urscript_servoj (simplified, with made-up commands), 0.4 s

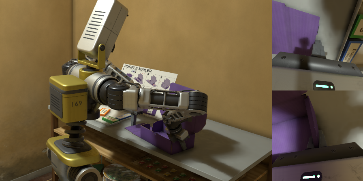R joints 92 44 -123 116 -139 56 -89, 459 -170 23, 49 4 -87, 6 -100 -1, 9. L joints 97 44 -125 102 -91 60 -120, 429 224 12, 0 1 -100, -6 100 1, 0. Torso joints 428. Base. Camera -668 -1366 768, 55 79 -28, 83 -56 5
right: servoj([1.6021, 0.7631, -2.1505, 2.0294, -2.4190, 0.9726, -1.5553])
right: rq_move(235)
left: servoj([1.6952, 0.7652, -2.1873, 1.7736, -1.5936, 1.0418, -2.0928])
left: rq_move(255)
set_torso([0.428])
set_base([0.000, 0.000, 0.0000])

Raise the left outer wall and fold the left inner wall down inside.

right: servoj([1.5956, 0.7670, -2.1511, 2.0284, -2.4341, 0.9673, -1.5469])
right: rq_move(255)
left: servoj([1.7053, 0.7578, -2.1762, 1.7831, -1.5830, 1.0539, -2.0821])
left: rq_move(254)
set_base([0.000, 0.000, 0.0002])
